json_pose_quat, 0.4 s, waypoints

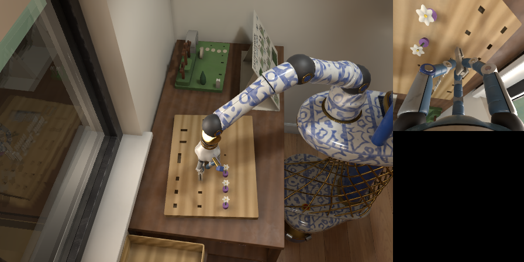R 594 321 133, 14 1 -99, 99 8 14, 14, tips 0 -14 147, 14 8 147, -13 7 148. Base. Camera 485 1036 1299, 11 -60 -79, -99 -13 -4
{"arm": {"position": [0.594, 0.321, 0.133], "rotation": [0.046, 0.675, 0.734, 0.052], "gripper": 0.014, "thumb": [0.000, -0.014, 0.147], "index": [0.014, 0.008, 0.147], "middle": [-0.013, 0.007, 0.148]}, "base": [0.000, 0.000, 0.000]}

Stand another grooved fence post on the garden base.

{"arm": {"position": [0.590, 0.172, 0.141], "rotation": [0.046, 0.686, 0.725, 0.049], "gripper": 0.000, "index": [-0.001, 0.007, 0.141], "middle": [0.003, 0.005, 0.141]}}
